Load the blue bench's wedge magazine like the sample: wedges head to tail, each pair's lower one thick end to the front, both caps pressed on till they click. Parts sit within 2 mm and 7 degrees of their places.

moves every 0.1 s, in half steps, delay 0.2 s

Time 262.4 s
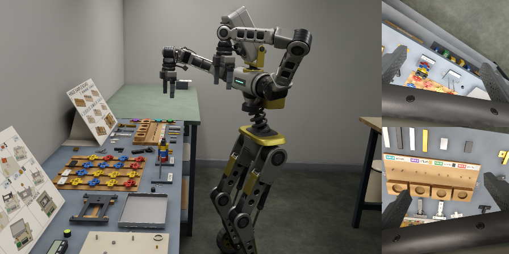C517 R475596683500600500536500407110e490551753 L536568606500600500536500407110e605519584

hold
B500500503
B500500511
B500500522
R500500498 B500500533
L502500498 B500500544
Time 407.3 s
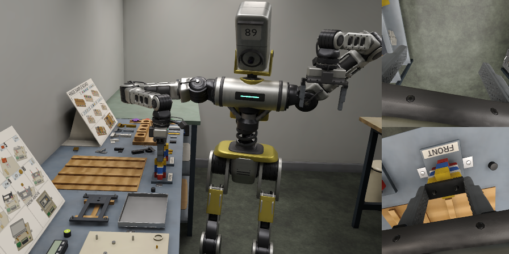C517 R477631556499600500501500400054e438580617 L610568524500600500598500479110e666519569

hold
R502500500500500500510
hold
hold
hold
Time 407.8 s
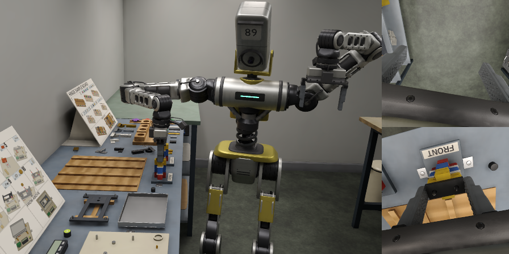C517 R477631556499600500501500400064e438580617 L610568524500600500598500479110e666519569

R498488500
R498468500
R498456488500512500500
R495458465500534502500
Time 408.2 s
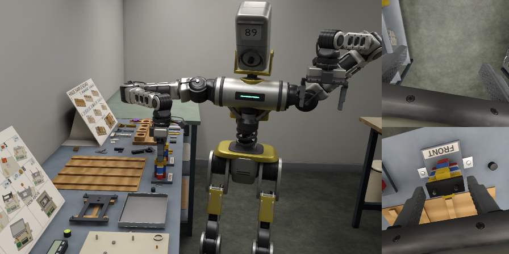C517 R477630556499600500501500400064e438580617 L610568524500600500598500479110e666519569

R491474446501560504500e506522436
R490496438503582508500
R490514438505596509464
R490528442505600509500e517518436
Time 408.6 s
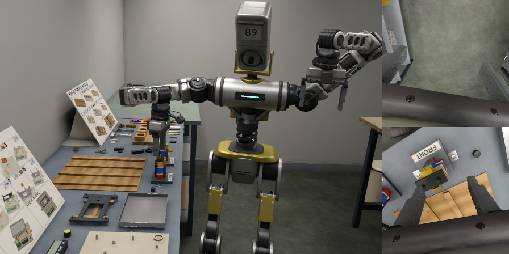C517 R475622548497600501469500405064e438583609 L610568524500600500598500479110e666519569

R490538450505600507500e515510449
R493546459505600507500
R496556467507592505500
R497566475506578503500
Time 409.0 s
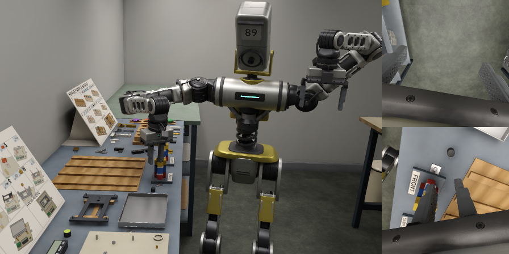C517 R473629536495599509413500450028e442587595 L611568524500600500598500479110e666519569

R498566484504554501500
R499552490502526500500
R501532494
R501514496
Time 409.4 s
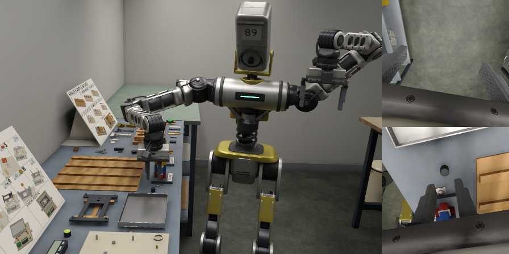C517 R473642531500599515400500498028e445593590 L610568524500600500598500479110e666519569

hold
R500500500
hold
R500508500
R498526500
R498536498
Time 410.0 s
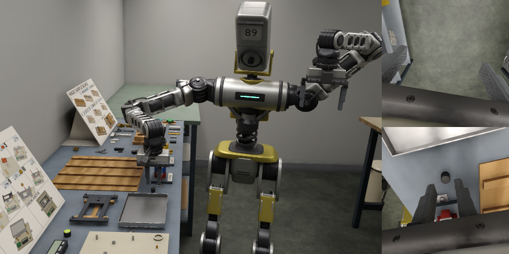C517 R473645531500599515400500499028e445595589 L611568524500600500598500479110e666519569

R498534500
R500522500
R500510500
hold
